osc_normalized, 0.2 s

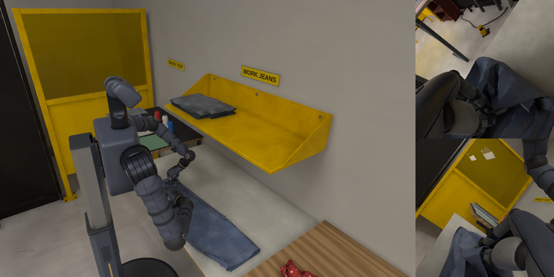R 260 128 824, -11 70 -71, -12 70 71, 0, tips 14 42 126, 21 51 126, 3 49 126, -13 47 122, -28 49 110. L 356 250 818, 0 0 -100, 93 -36 0, 0, tips 15 -38 126, 19 -53 126, 5 -50 127, -13 -48 122, -28 -49 109. Base. Camera -91 -1075 1832, 41 79 -45, 89 -46 1

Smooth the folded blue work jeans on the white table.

[-0.018, -0.011, 0.001, 0.000, 0.000, 0.000, 1.00, 0.000, 0.000, 0.000, 0.000, 0.000, 0.000, 0.000, 0.000, 0.000, 0.000, 0.000, 0.000, 0.000, 0.000, 0.000, 0.049, 0.009, 0.004, 0.004, -0.045, 0.140, 1.00, 0.000, 0.000, 0.000, 0.000, 0.000, 0.000, 0.000, 0.000, 0.000, 0.000, 0.000, 0.000, 0.000, 0.000, 0.000, 0.000, 0.000, 0.000]
